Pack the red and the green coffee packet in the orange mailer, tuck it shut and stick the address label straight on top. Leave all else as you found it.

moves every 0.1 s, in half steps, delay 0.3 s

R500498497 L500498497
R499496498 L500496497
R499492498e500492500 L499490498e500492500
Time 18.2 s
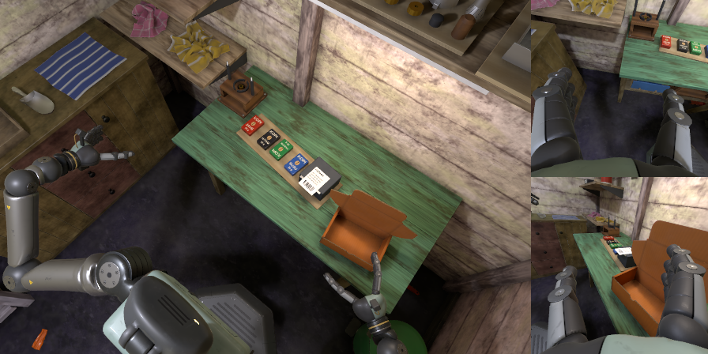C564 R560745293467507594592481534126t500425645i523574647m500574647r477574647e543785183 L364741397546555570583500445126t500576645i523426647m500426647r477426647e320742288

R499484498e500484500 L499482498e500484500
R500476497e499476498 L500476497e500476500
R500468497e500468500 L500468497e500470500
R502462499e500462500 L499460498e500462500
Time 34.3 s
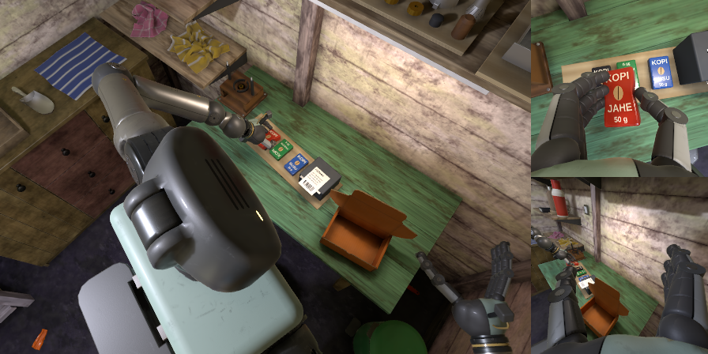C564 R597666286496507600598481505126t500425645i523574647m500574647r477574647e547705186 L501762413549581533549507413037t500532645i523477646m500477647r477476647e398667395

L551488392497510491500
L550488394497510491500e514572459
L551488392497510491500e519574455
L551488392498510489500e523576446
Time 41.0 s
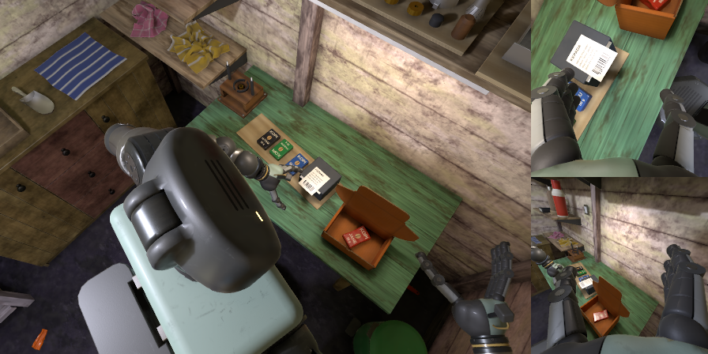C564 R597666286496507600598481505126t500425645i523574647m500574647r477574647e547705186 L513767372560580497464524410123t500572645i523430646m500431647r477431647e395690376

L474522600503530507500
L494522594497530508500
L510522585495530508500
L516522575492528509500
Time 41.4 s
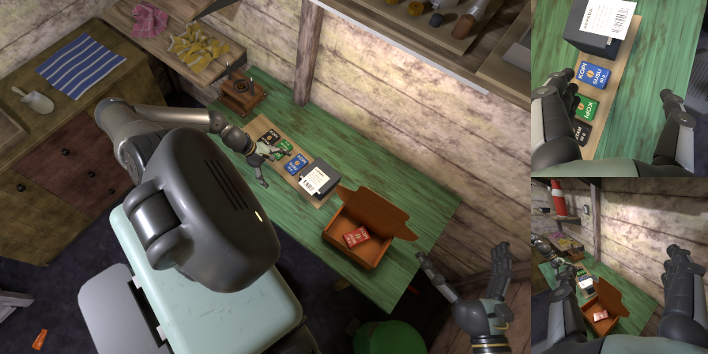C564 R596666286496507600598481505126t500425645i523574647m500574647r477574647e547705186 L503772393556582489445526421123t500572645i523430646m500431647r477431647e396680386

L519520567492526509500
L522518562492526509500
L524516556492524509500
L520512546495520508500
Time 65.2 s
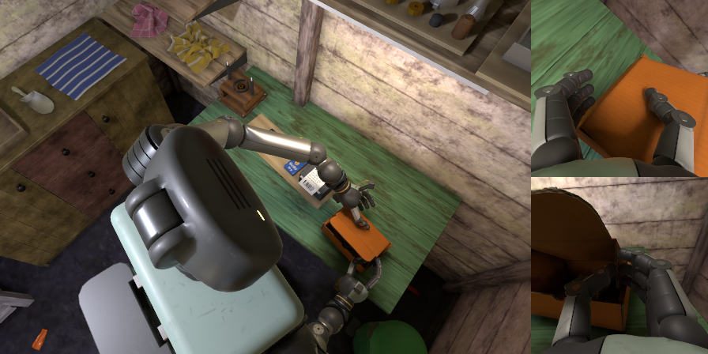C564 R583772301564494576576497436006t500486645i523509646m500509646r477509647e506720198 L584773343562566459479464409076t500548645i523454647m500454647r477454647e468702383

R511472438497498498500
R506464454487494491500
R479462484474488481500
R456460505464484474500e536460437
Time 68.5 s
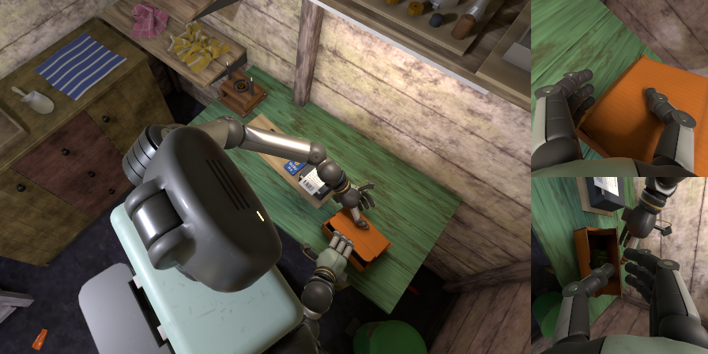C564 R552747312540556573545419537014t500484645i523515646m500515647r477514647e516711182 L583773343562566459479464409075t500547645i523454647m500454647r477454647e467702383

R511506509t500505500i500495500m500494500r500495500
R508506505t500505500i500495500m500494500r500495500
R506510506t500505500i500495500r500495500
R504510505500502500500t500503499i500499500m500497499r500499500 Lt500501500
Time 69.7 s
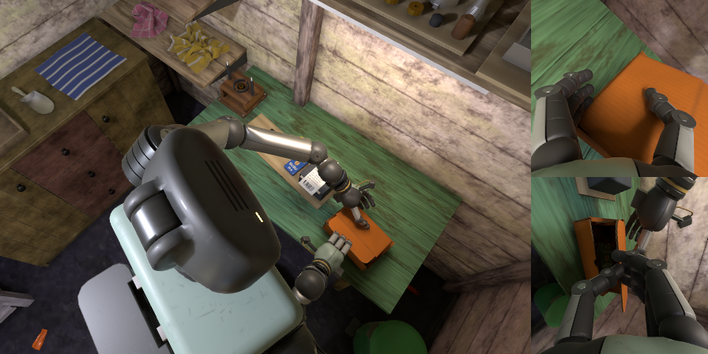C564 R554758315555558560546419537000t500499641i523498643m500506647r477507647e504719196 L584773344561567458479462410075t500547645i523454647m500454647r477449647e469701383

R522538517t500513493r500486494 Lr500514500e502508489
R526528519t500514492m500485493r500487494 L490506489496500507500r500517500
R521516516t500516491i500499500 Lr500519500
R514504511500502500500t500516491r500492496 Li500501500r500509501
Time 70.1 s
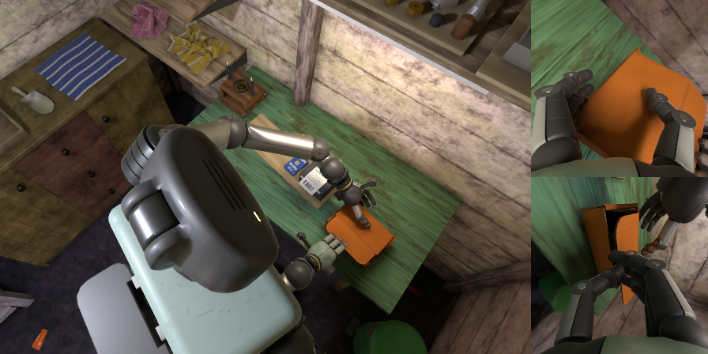C564 R556767316562559551546419538000t500498642i523497642m500507648r477506646e499721205 L585773345560567457479461410075t500548645i523454647m500454647r477443646e470702382

Rt500511494i500500501m500484493r500499500 Lt500493500i500504500m500504500
Rt500511494i500500501m500482492 Lt500486500i500508500m500507500r500507502
Rt500512493i500499500r500499500 Lt500485499i500508500m500508500
Ri500499499 L495504492t500504500i500497500m500497500r500509501
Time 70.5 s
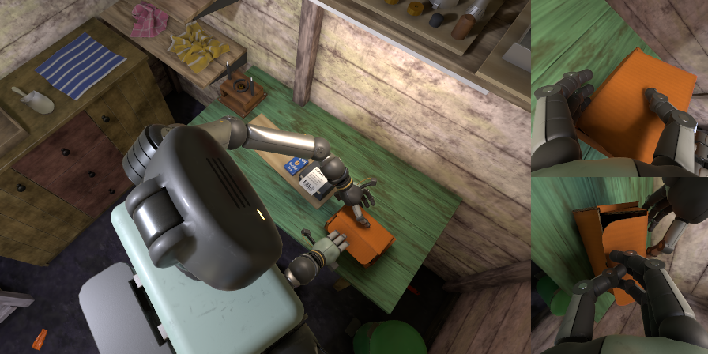C564 R559769319563559551546419537000t500502640i523496642m500510649r477495641e500722207 L584773344559568456480460411075t500547645i523455647m500455647r477447646e470702382

Lr500510500
R501502498t500511494 Li500493500r500511500
Rt500508496i500502501m500483493r500501501 Lr500512500
Rt500502498i500505503m500487495r500504502 Lr500513500
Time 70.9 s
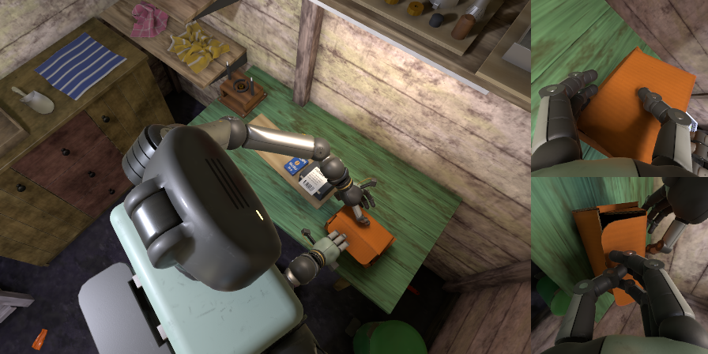C564 R559769319563559551546419537000t500502640i523495641m500511649r477494642e500722207 L584773344559568457480460410067t500542645i523457647m500457647r477447646e470702382

Rt500496501i500508504m500491497r500507504 Lr500514500
Rt500493503i500508504m500493498r500508504 Lr500515500
Rt500494502m500494498 Lr500516500
Rt500496501r500503501 Lr500517500
Rt500502499i500500501m500493497r500499499 Lr500517500
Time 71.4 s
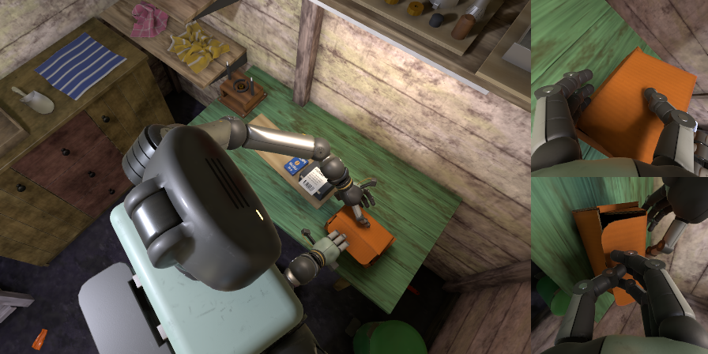C564 R559769319563559551546419537000t500499641i523499643m500510649r477499644e500722207 L584773345559568457480460410075t500547645i523454647m500454647r477448646e470702382

Rt500511495i500495498m500488495r500494497
Rt500518490i500491496m500485493r500490495 Lr500516500
Ri500492496m500484493
Ri500495497m500484493r500495498
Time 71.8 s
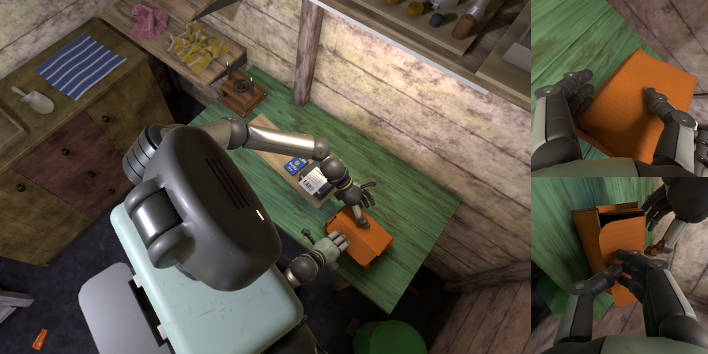C564 R559769319563559551546419537000t500496642i523502645m500508648r477502645e500722207 L584773344559568457480460410075t500547645i523454647m500454647r477452646e470702382

R500502500t500504497i500505501m500490495r500505501 Lr500515499
R500502500500498500500t500487503i500516504m500503498r500520505
R505504503501496498500t500479505i500522505m500511499r500525505
R510504507t500480504i500518503m500513499r500520503
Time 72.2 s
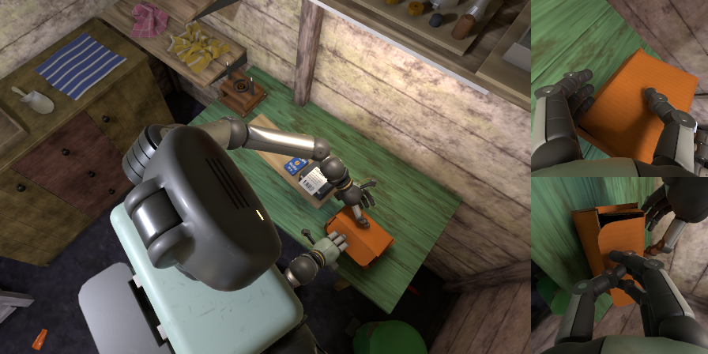C564 R559769319563559551546419537000t500501640i523494641m500510648r477493641e500722207 L584773345559568457480460410075t500547645i523454647m500454647r477454647e470702382

R512504510500498500500t500478504i500517502m500512500r500515502
R511506512500496500500t500482503m500506500 Lr500511499
R512508510t500484502m500504500r500505500 Lr500510500
R514510511501498498500t500488501i500507501m500504501r500505501
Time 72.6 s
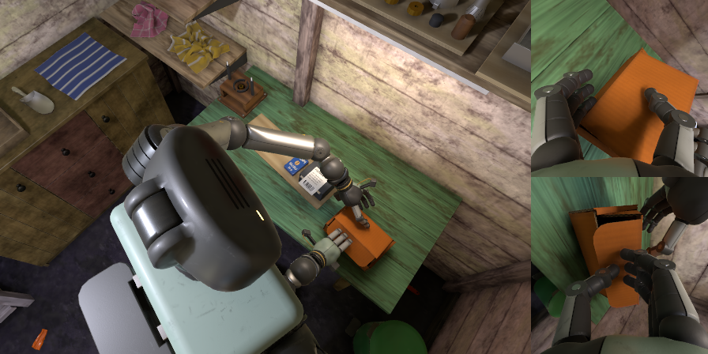C564 R560769320562558552545419538015t500486643i523515646m500519647r477516646e502722207 L584773344559568456480460411075t500547645i523454647m500454647r477457647e470702382

R516512513501498498500i500508501m500505501r500506500 Lr500511499
R516512513501498498500i500509502m500506502r500507501
R514512511500498500500t500503499i500504502m500502501r500503501 L493502488r500516499
R512512508500498500500t500512497i500499501m500498500r500497500
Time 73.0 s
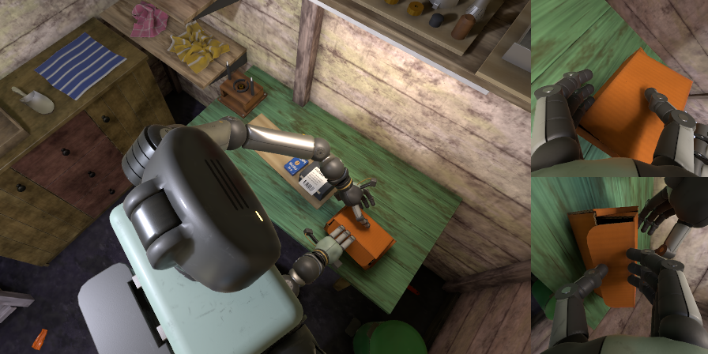C564 R561771321561558554543418538031t500471645i523519645m500520645r477519646e504723208 L584773345559568457480460410075t500547645i523454647m500454647r477452647e470702382

R507514504t500521494i500495500m500494499r500493499 Lr500521499
R503514502t500525492i500493499m500492499r500491498 Lr500522499
R502508501t500516495i500498500m500496500r500496499 Lr500523499
Rt500505499i500503501m500502501r500501500 Lr500523499
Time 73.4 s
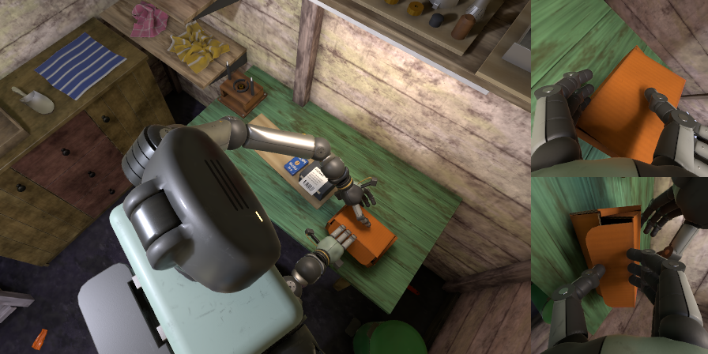C564 R562773322561557555543418538026t500474644i523516644m500517644r477518645e505723208 L585773345559568457479461410075t500547645i523454647m500454647r477448646e470701382

Rt500495503i500507503m500507502r500505502 Lr500523498
R503500502t500491505i500509503m500508503r500506502
Rt500490505i500507502m500507502r500506502 Lr500521498
Rt500485506i500507502m500507502r500507502
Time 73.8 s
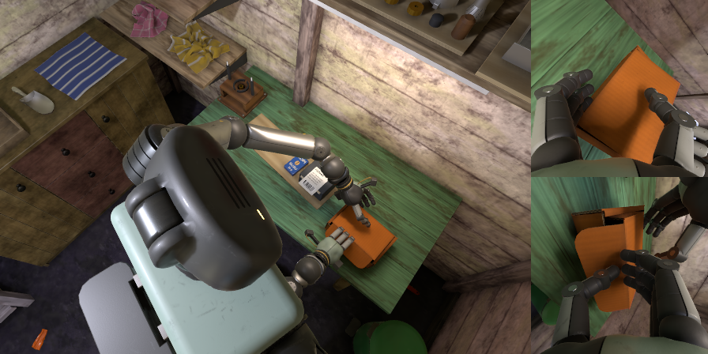C564 R562775322560557555543418539002t500491638i523511643m500511643r477513644e505723208 L584773345559568457480461410075t500547645i523454647m500454647r477451646e470702382

Rt500485504
Rt500487503 Lr500517498
Lr500515499
Rt500492502 Lr500513499
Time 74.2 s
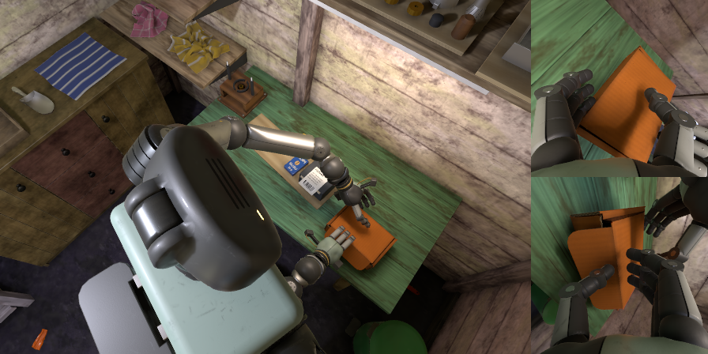C564 R562775322560558555543419539023t500479644i523520646m500520646r477521646e505723208 L584773345559568457480460410075t500547645i523454647m500454647r477458646e470702382

Rt500493502 Lr500512499
R499498497t500501501i500496500m500497500r500496500 Lr500511500
R496490495502498501500t500504500i500495500m500495500r500495500 Lr500510500
R490478489503494502500t500506500i500495500r500495500 Lr500509500
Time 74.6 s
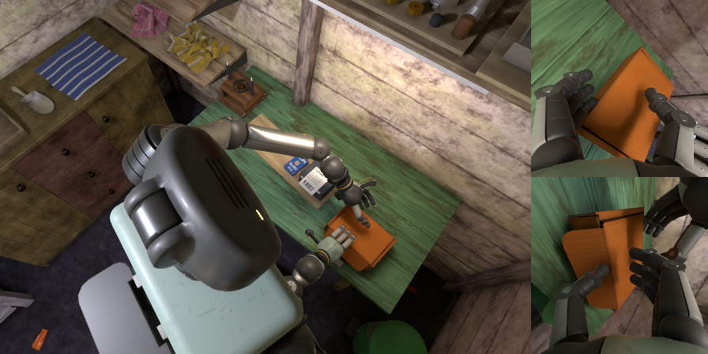C564 R562774322560558555543418539031t500474645i523522647m500522647r477523647e505723208 L584773345559568457480460410075t500547645i523454647m500454647r477459646e470702382

R486462484505492503500t500506499i500495500m500495500r500495500 Lr500507500
R484454480505492503500t500506500m500496500 Lr500503500
R486448484505492503500t500506500 Lr500499500
R484450485504490505500t500503499i500498499r500498499 Lr500497500
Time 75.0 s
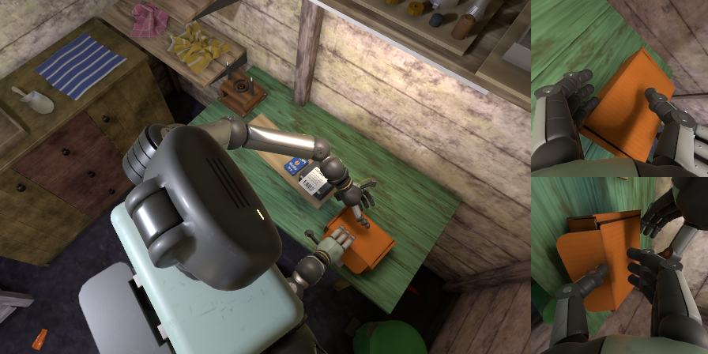C564 R561771321558558557543419539024t500477645i523518647m500518647r477518647e506721203 L584774344558568456480460411075t500547645i523454647m500454647r477464647e470702382

R483452482504488505500t500509497i500495499m500495499r500495499 Lr500495500
R478458479504488505500t500502500i500499500m500499500r500499500e525480454 Lr500493500
R474466474506490506500i500501500 Lr500492500
R476474478505492503500m500502500
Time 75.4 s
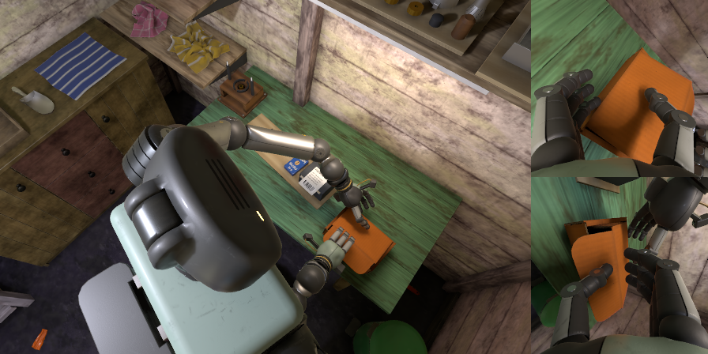C564 R558760317552558563543419540015t500482645i523515646m500515647r477515646e508718194 L584773343558568456480459411075t500547645i523454647m500454647r477463647e470702382

R482482484503494502500 Lr500496500
R489492491m500501500r500501500
R495496497
hold
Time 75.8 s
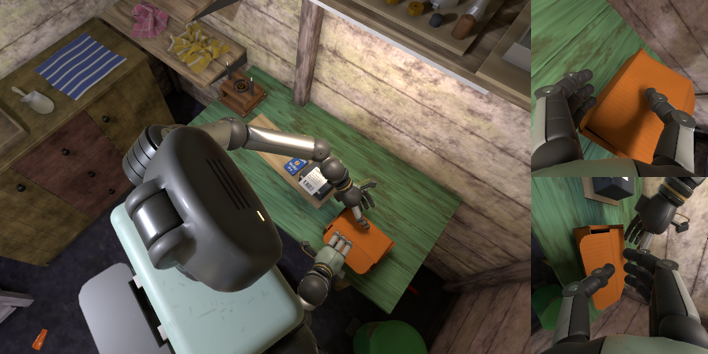C564 R553754313545558568543419540013t500484645i523515646m500514646r477514646e511714186 L584773343558568456480459411075t500547645i523454647m500454647r477456647e470702382

hold
hold
R497506498t500504500i500497500m500497500r500497500 L499498497498494503500e498512489
R495514497498502499500t500502499i500499500m500499500r500499500 L499498497496490507500e496516483
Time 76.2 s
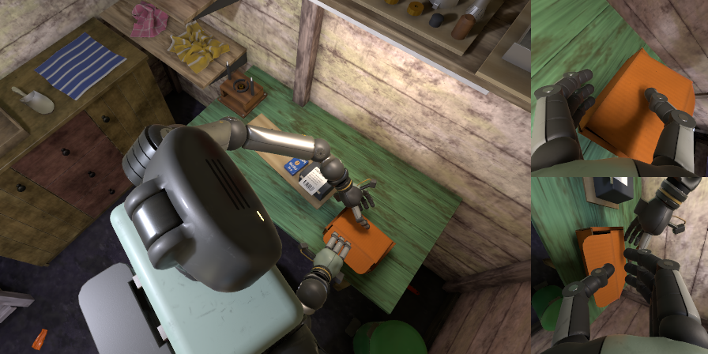C564 R552753312544558569543419540014t500483645i523515646m500515646r477515647e511714185 L584773343558568456480459411075t500547645i523454647m500454647r477454647e470702382

R489528495496506495500t500509497i500496499m500496499r500495499 L500496496494488506500
R485540493494508494500t500502500i500499500m500498500r500498500 L501496498494488506500e498512484
R484550492494510494500t500503499i500498500r500498500 L500498500497492505500
R485554493494510494500t500509496i500495498m500495498r500495498 L498500499499496502500
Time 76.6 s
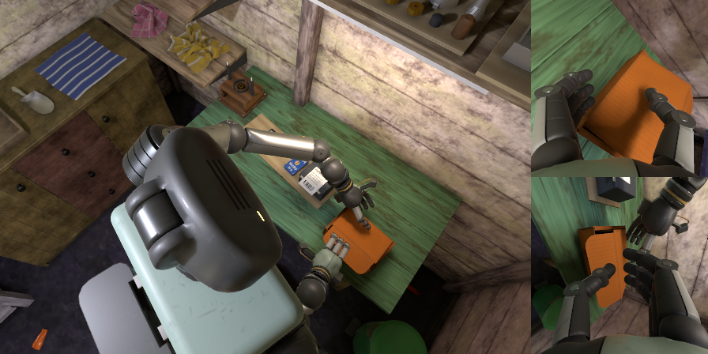C564 R551758311547558566543419541007t500488644i523513646m500513646r477512646e509714186 L584773343559569458489455411075t500547645i523454647m500454647r477454647e469704379

R485552493493510493500t500499501i500499500m500499500r500499500
R485546493494510494500t500503499i500499499m500498499r500498499
R487534494495506497500t500495502i500502501m500502501r500502501
R493520496497504498500t500496502i500501501
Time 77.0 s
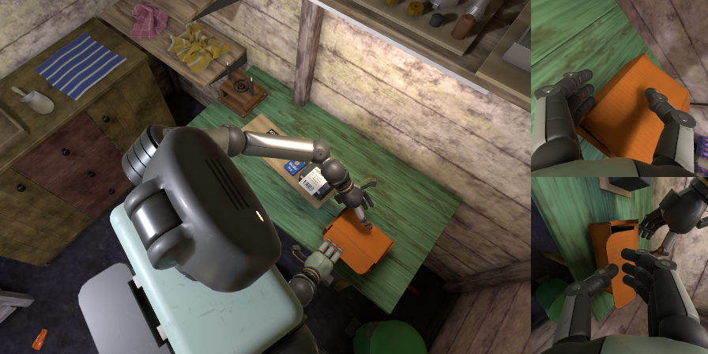C564 R548768310554559560542419541000t500492642i523510645m500509645r477509645e501716191 L584773343559569459492454411075t500547645i523454647m500454647r477454647e469706378

R504506505
R513496513
R516494515
R516496515501500498500r500501501
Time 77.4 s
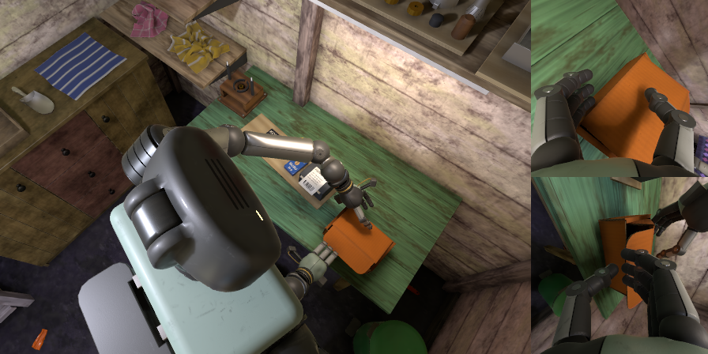C564 R547773310557559557542419541005t500488644i523511646m500511646r477510646e498717195 L584773343559569459492454411075t500547645i523454647m500454647r477454647e469706378

R513500513502500497500i500500501m500501501 L498498496
R511504509505500496500r500502501
R509506508506500494500 L496498495
R511508509507500493500i500501501r500503501 Lr500503500
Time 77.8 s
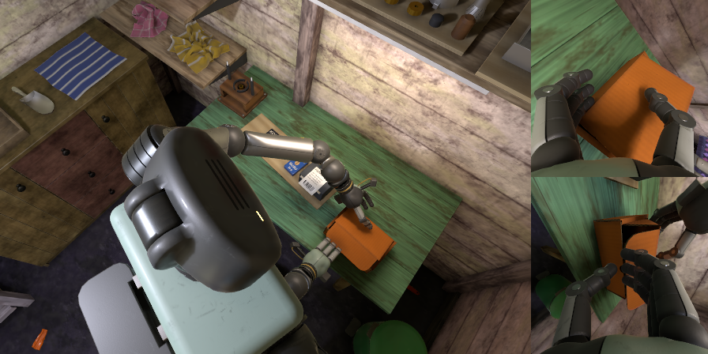C564 R551773313558558557541418541005t500488645i523511646m500510646r477510646e499719197 L584773343559569459492454411075t500547645i523454647m500454647r477453647e469706378

R511506512508500491500i500502501m500502501 L493500496
R513506513508500491500r500503501
R515504514507500493500r500503501 L494500494r500505500
R516500515506500494500i500503501r500503501
